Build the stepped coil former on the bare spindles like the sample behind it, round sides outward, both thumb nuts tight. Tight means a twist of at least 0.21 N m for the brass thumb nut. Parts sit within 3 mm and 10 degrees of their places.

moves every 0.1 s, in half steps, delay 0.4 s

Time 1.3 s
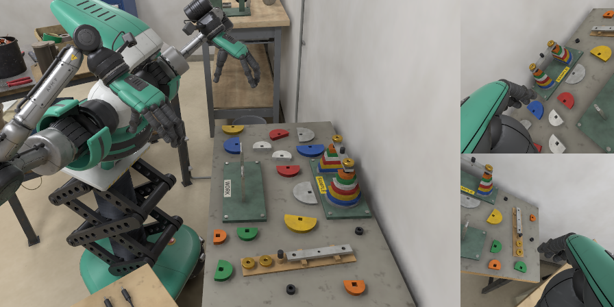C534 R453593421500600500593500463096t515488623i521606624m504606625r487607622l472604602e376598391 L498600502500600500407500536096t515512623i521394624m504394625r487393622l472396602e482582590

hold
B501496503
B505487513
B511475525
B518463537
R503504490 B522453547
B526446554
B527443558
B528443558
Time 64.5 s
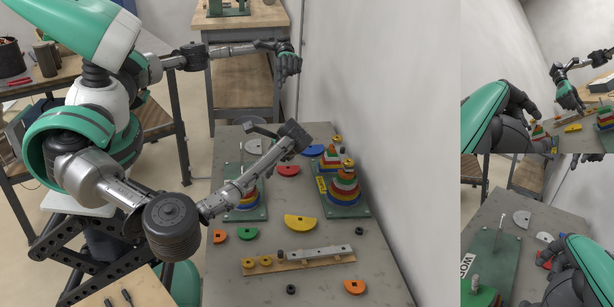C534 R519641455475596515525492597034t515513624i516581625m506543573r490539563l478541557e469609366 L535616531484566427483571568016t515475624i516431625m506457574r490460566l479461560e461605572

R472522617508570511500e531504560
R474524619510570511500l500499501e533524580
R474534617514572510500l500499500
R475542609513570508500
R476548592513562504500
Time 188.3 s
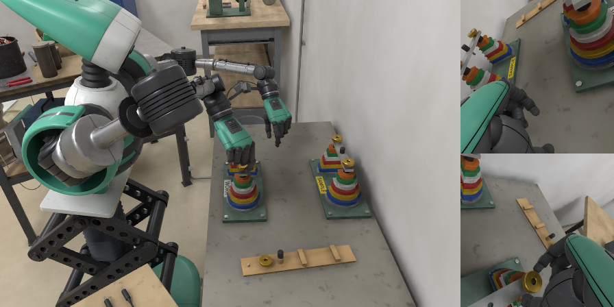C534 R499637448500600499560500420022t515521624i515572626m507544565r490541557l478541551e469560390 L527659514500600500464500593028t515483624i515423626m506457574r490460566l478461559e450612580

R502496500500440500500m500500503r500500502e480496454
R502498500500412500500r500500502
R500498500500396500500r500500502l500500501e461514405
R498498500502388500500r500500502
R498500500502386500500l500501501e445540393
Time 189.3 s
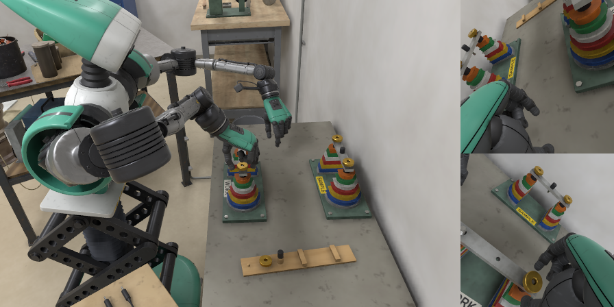C534 R499636448500600499600500507025t515519624i515575626m507544574r490540566l479538559e459566365 L527659514500600500464500593028t515483624i515423626m506457574r490460566l478461559e450612580

R500500502502414500500e509548489
R500500502502410500500e528568500 Le500500500
R500502500500400500500e542572514
R500500498500390500500
R498500500500386500500
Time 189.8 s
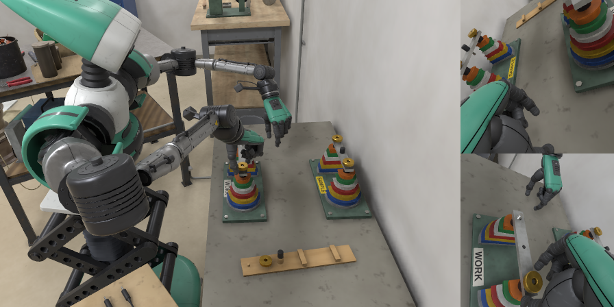C534 R499636448500600499551500586025t515519624i515575626m507544574r490540566l479539559e451578352 L527659514500600500464500593028t515483624i515423626m506457574r490460566l478461559e450612580

R498498502500386500500e568518569
R498500502500386500500
R500500500500384500500e562502586
R500502498498384500500e555488591
R500500498498386498500
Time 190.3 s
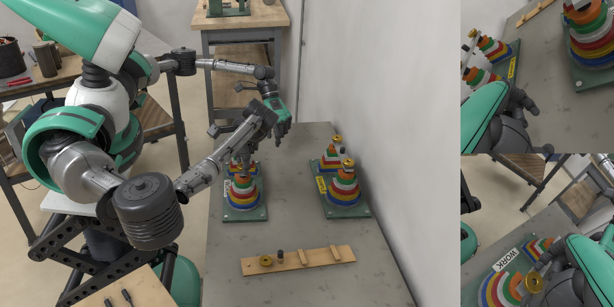C534 R499636448500600500461500592025t515519624i515575626m507544574r490540566l479539559e462592358 L527659514500600500464500593028t515483624i515423626m506457574r490460566l478461559e450612580

R500500500498386498500e536476588
R500500500496394499500t500504500i500495500e523454578
R500498498495418497500t500505500i500494500e512452557
R500498498497444496500t500505500i500494500
R500500498498468498500t500504500i500494500
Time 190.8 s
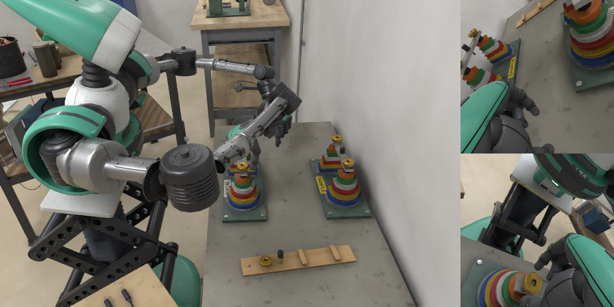C534 R499636448499600502401499515025t515519624i515575626m507544574r490540566l479539559e476592379 L527659514500600500464500593028t515483624i515423626m506457574r490460566l478461559e450612580

R500500498498492500500t500504500i500494500
R500500498500522500500t499499500i500494500e497494490
R500500498500552500500t500501500i500497500
R500500500500582498500t501510498i502490497m500500498r500500499l500500499
R500500500500604500500t502520495i503482494m500500497r500500497l500500497e477504435
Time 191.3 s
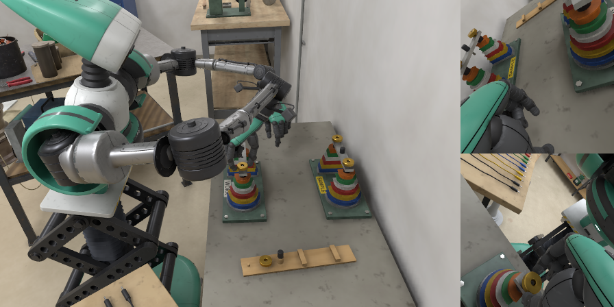C534 R499636448500600500408500460016t515524624i515567626m507544574r490540566l479539559e480585391 L527659514500600500464500593028t515483624i515423626m506457574r490460566l478461559e450612580

R502498500500612500500t503525493i504477491l501500497
R502498500502614500500m500500497r500500497e454490414
R500498500502616500500i503476491m500500497r500500497l501501498
R502498498502616500500m500500497l501500498
R502498498502614500500t504524492m500500497r500500497l500500498e432486421
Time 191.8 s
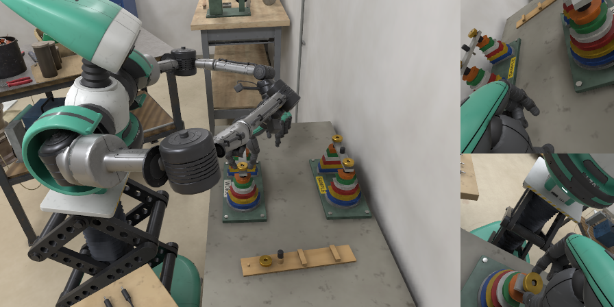C534 R499636448500600500402500522013t514525624i516564626m507544572r490540564l479539558e477586382 L527659514500600500464500593028t515483624i515423626m506457574r490460566l478461559e450612580

R502498498502612498500m500500497r499500497l500500498
R502498498500610498500e434470447
R500498498502606498500t503522493m500500497r500501497l500501498
R500498500502596498500e453450482
R500498500502586500500m500500497r500501498
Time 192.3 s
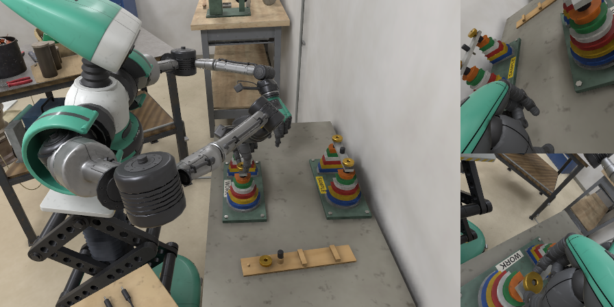C534 R499636448500600500468500595013t515527624i515565626m507544568r491540560l479539554e464584361 L527659515500600500464500593028t515483624i515423626m506457574r490460566l478461559e450612580

R500500498500580500500m500501498r499501499l500501499
R498500498498580498500e494464513
R498500498498580498500e512490514
R498500498498588500500r500502499l500501499e532498526
R500500498500600500500
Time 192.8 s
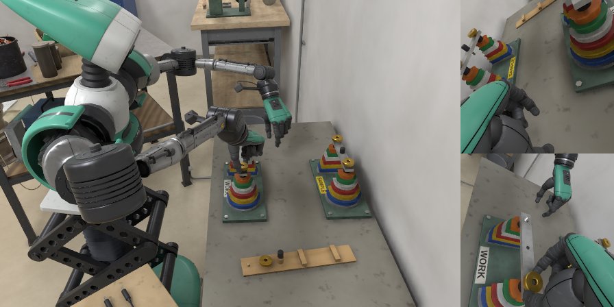C534 R499637449499600500552500585013t515527624i515565626m507544564r490541557l479540552e451573353 L527659514500600500464500593028t515483624i515423626m506457574r490460566l478461559e450612580

R498500498498610500500
R498500498498614498500e554450601
R498500498498616498500
R498500498498616500500e548470611
R498500498498602500500e534476598
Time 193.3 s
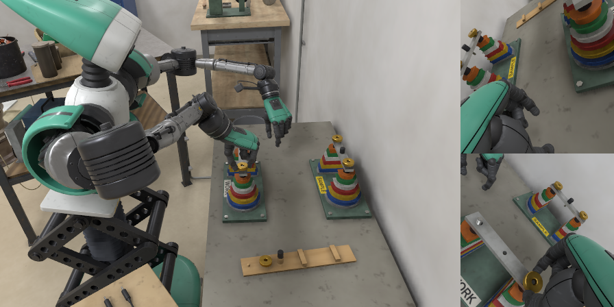C534 R499637448500600501598500522013t516527624i515565626m507545563r490543556l478542551e455568360 L528659514500600500464500593028t515483624i515423626m506457574r490460566l478461559e450612580

R498500498498576500500e518482574
R498500498498550500500t500513497i502486496
R498500500500528500500t500501500i500499500
R498500500500502500500t500499500i500501500
R500500498500472500500t500499500i500501500
